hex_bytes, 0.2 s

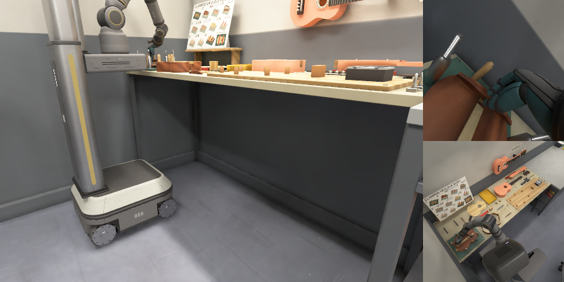R -392 16 1702, -13 98 15, -61 -20 77, 4, tips 13 31 104, 17 47 105, 4 48 105. Base. Camera 877, 0 32 95, 100 1 0

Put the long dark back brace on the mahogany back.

8017EE85E800800800FE480C7FE806800800800800800800800800800
